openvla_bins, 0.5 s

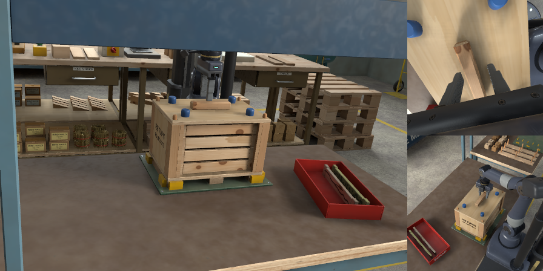R 9 -136 1448, -10 94 34, -35 -35 87, 46. Base. Camera 635, 10 -93 -34

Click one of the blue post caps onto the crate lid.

52 104 136 128 128 128 106 128 128 128
